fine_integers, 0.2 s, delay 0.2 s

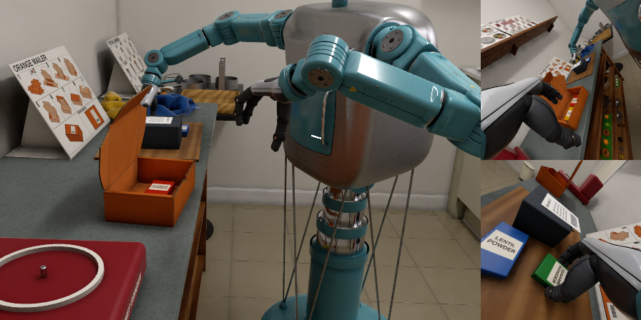R 416 -550 829, 0 0 -100, 69 72 0, 51, tips 15 12 124, 21 78 125, 4 79 125. L 423 251 1035, 8 -30 -95, -25 92 -31, 80, tips 15 0 124, 21 -95 125, 4 -94 125. Base. Camera 883 1099 1317, -42 -84 -33, -90 43 4
41566,-55014,82875,-11729,-29139,17,5104,1511,1214,12445,2124,7785,12523,423,7850,12534,42280,25076,103521,-4102,30390,-4771,7951,1496,28,12427,2108,-9462,12537,428,-9384,12502,0,0,0

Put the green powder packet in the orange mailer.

41562,-55011,84559,-11730,-29139,14,3428,1606,3351,12146,2030,6393,12323,423,7145,12340,42282,25080,103520,-4103,30390,-4770,7952,1488,18,12435,2156,-9438,12538,429,-9395,12502,-3,-2,-1
